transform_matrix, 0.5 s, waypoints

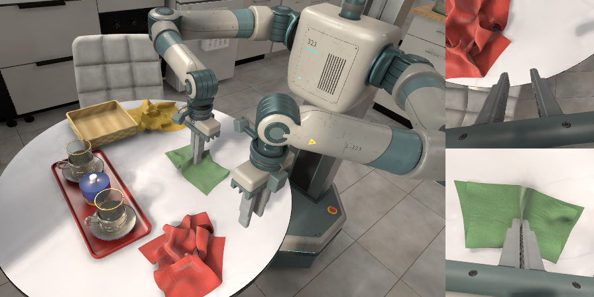R 584 -88 766, 0 0 -100, 0 -100 0, 2. L 680 209 868, 0 0 -100, -100 0 0, 36. Camera 1058 428 1409, -58 -50 -64, -72 69 11
right matrix: 1.000 0.001 0.000 0.584 0.001 -1.000 -0.001 -0.088 0.000 0.001 -1.000 0.766; gripper: 0.002
left matrix: -0.003 -1.000 0.001 0.680 -1.000 0.003 0.002 0.209 -0.002 -0.001 -1.000 0.868; gripper: 0.036

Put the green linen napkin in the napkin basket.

right matrix: 1.000 -0.011 0.007 0.590 -0.011 -1.000 0.001 -0.097 0.007 -0.001 -1.000 0.880; gripper: 0.000
